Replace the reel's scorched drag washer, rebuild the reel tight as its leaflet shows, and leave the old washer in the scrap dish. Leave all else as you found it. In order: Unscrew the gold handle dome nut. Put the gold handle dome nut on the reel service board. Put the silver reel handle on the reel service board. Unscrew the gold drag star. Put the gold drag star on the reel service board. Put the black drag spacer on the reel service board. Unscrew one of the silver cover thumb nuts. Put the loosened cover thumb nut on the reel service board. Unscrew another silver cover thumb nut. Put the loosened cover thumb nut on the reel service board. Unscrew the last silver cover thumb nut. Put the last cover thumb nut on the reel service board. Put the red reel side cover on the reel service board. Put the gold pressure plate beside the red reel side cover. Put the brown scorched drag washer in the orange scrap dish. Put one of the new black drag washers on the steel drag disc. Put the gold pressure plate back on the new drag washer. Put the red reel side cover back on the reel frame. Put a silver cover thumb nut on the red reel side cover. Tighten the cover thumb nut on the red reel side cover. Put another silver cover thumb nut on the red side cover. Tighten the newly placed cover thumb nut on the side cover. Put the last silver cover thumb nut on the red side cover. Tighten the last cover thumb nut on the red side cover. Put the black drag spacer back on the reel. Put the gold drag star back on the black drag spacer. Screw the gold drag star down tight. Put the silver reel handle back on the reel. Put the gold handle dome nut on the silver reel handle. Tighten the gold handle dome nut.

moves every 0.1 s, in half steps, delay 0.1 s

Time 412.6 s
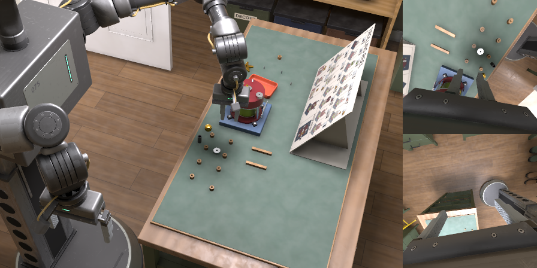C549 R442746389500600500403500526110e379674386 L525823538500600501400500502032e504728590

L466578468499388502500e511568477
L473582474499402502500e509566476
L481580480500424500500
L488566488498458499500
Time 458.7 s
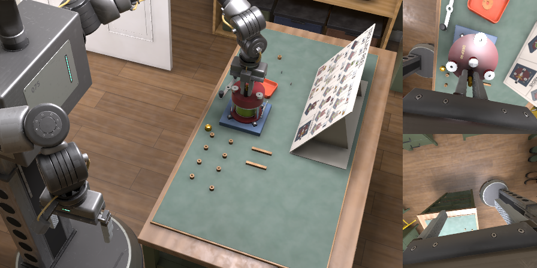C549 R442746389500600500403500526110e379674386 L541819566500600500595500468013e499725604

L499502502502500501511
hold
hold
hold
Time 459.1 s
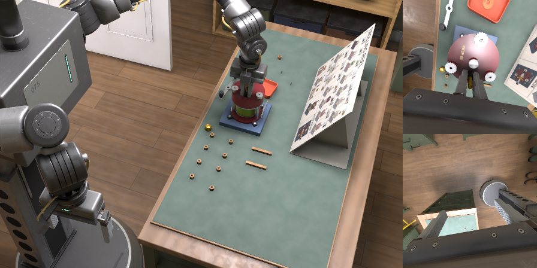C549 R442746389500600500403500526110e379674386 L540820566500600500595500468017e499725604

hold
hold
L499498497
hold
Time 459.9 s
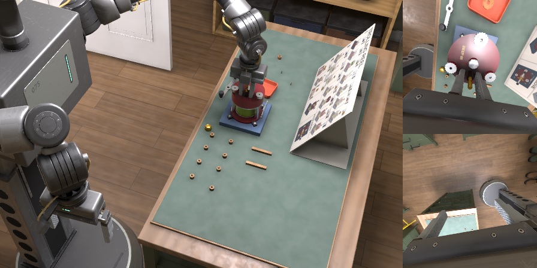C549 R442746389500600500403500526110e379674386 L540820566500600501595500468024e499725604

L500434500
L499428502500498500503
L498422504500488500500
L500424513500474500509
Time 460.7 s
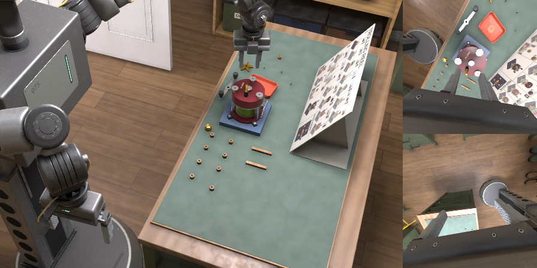C549 R442746389500600500403500526110e379674386 L542794579500600500598500521042e492713612

L510514627500388500500e475522557
L511528625500388500509e477530553
L509542620502388501500
L509552615502388501508
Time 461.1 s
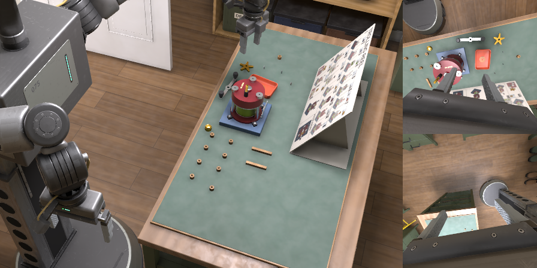C549 R442746389500600500403500526110e379674386 L543797601500600499563501578059e488717621

L508564608502388501500
L509576602501388498503
L509588591501386498500
L507598581501388498500
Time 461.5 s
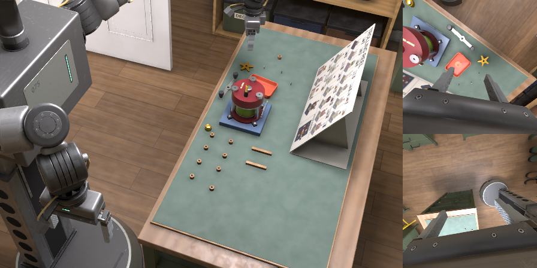C549 R442746389500600500403500526110e379674386 L545811623500600499490501599070e486727627

L506608565502388501500
L504614551502392501500
L504610533500418500500
L501598521501450498500
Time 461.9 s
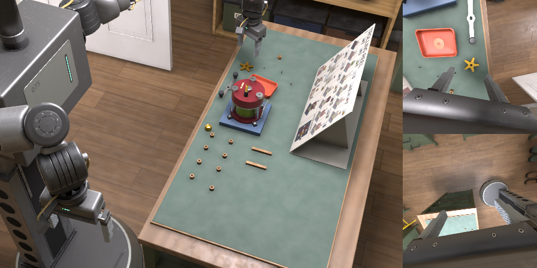C549 R442745389500600500403500526110e379674386 L546832635499600500424499565070e489741627

L500576509501478498500
L500554504
L500526500
hold
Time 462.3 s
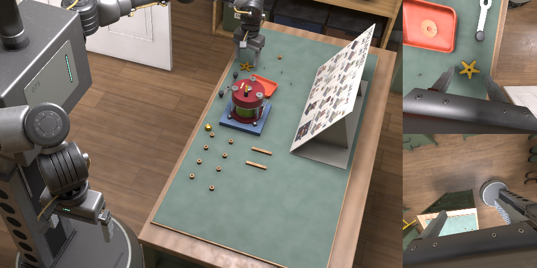C549 R442746389500600500403500526110e379674386 L546847638500600500415500553070e491753623

L501500498
hold
hold
L498494499500462500500
L496490498500424500500
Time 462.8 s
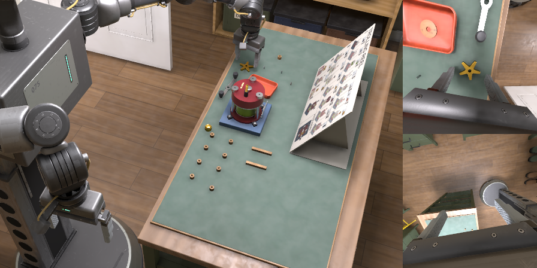C549 R442746389500600500403500526110e379674386 L546847637500600500415500552070e491753623

L495498497500400500500e497506507
L496510498500398500500
L498518499500396500500
L499520497500400500500
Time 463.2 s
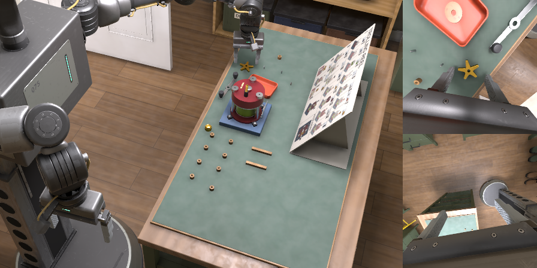C549 R442745389500600500403500526110e379674386 L546847637500600500401500488070e490755624

L499522497500414500500
L498524499500434500500
L500524500500462500500
L500520500
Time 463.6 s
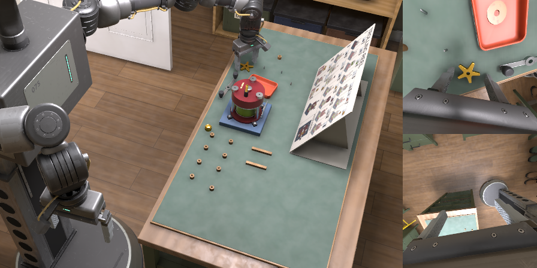C549 R442746389500600500403500526110e379674386 L545851637500600500419500441070e490759622

L500512500
L500504500500500500469
hold
hold
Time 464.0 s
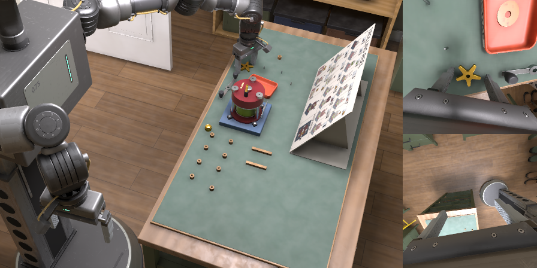C549 R442746389500600500403500526110e379674386 L545854637500600500424500435070e491761620

hold
hold
hold
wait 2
L498480495500496500500
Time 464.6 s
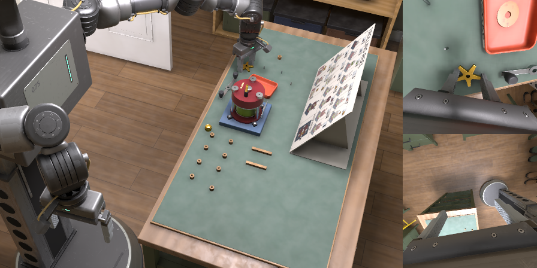C549 R442746389500600500403500526110e379674386 L546854637500600500424500436047e491761620

L498458486500490500500
L495432460500480500500
L495418433500470500500e481444535
L494412415500464500500e489438523
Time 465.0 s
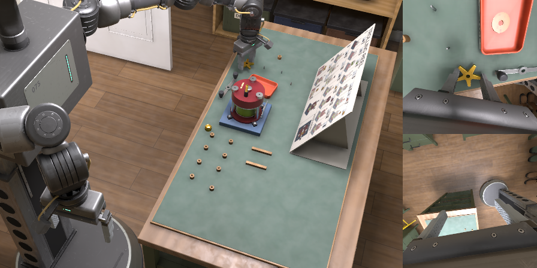C549 R442746389500600500403500526110e379674386 L545847633500600500428500430047e489757625

L492416407499460502500e499436506
L492420401499460502500e507434495
L491422398499460502500e511430486
L492424396499460502500e515426474
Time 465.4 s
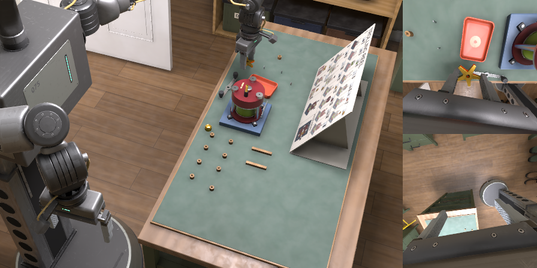C549 R442746389500600500404500526110e379674385 L544828613500600501451501413047e488741627

L493426395497460501500e517424466
L490432395500460500500e517434460
L492432392500460500500e521442452
L491440389499460502500e523446442
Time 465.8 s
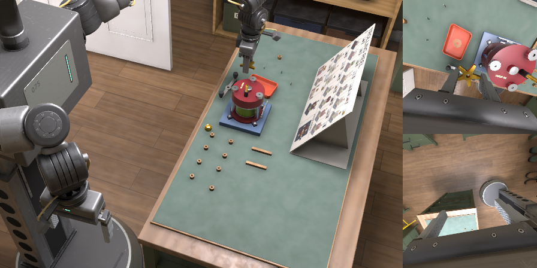C549 R442746389500600500403500526110e379674386 L543815595501600500474500404047e491730622

L493446390499462502500e523450438
L491462398499472502500e522466440
L493482412500484500500
L496504440498492499500
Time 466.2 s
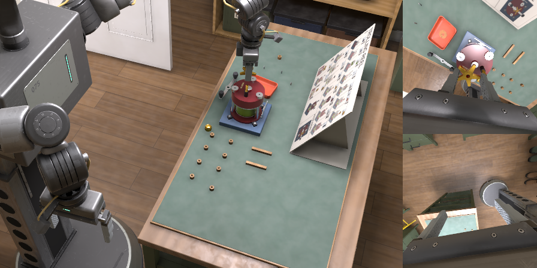C549 R442746389500600500403500526110e379674386 L541805573500600500498500400047e495720610

L498520468
L499520488
hold
L500500500500500500500
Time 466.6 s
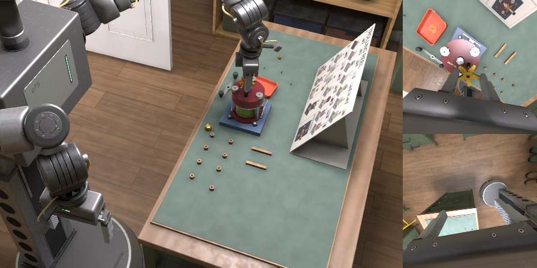C549 R442746389500600500403500526110e379674386 L540807565500600500501500400047e498722605

hold
hold
L500500500
L500504500
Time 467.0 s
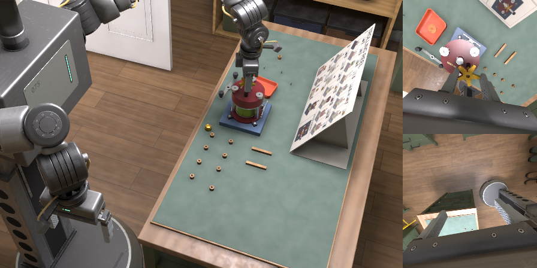C549 R442746389500600500403500526110e379674386 L540807565500600500501500400047e498722605

L500508500
L500510500
L500510500
L500510500
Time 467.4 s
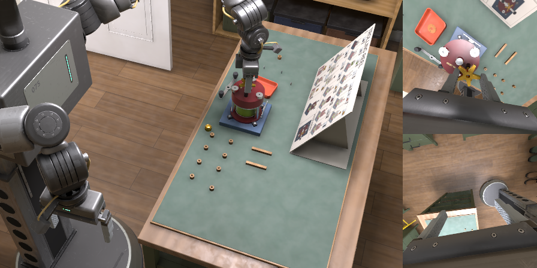C549 R442746389500600500403500526110e379674386 L540808565500600500501500400047e498722605

L500510500
L500510500
L500510500
L500510500
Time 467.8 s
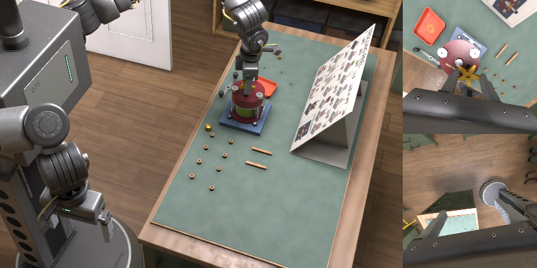C549 R442746389500600500403500526110e379674386 L541811565500600500501500400047e498724605

L498510499
L498512499
L500512500
L500510500
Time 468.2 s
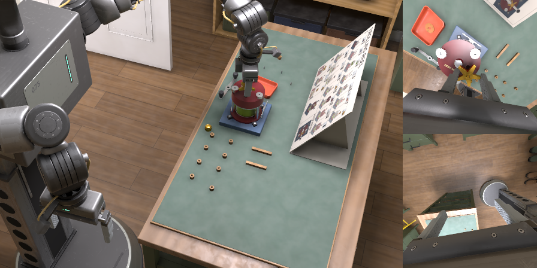C549 R442746389500600500403500526110e379674386 L540813565500600500502500400047e499725605

L500508500
hold
hold
L498502499500546500500
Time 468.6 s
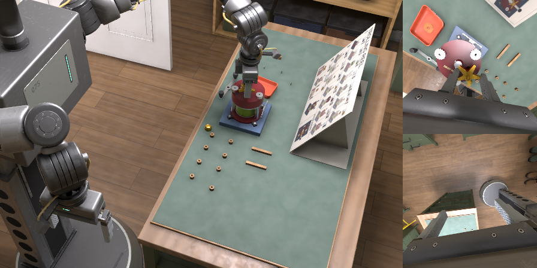C549 R442745389500600500403500526110e379674386 L541814565500600500501500400047e499726605

L496502500500592500500e497482496
L495502502500620500500
L495502502500622500500
L496502503500622500500
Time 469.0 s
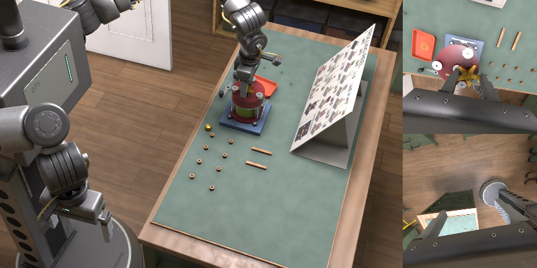C549 R442746389500600500403500526110e379674386 L540814565500600500453500412047e499723604

L496502503500622500500
L498502504500622500500
L498502504500622500500e500506504
L500502504500624500500
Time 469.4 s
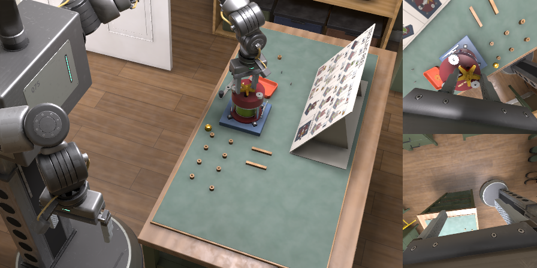C549 R442746389500600500403500526110e379674386 L540814565500600500403500475047e498721604

L500502504500622500500e500508504
L503502504500620500500
L503502504500622500500e500500500
L504502502500622500500e502506501
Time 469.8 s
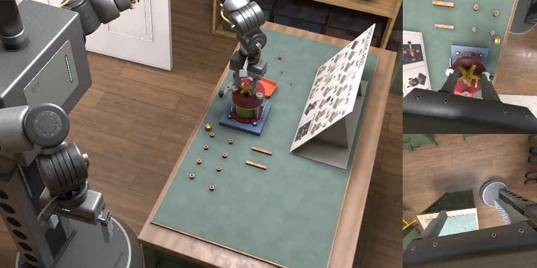C549 R442746389500600500403500526110e379674386 L540814566500600500417500555047e498722605

L504502502500622500500
L504502500500622500500e502508501
L504502500500622500500
L505502498500622500500
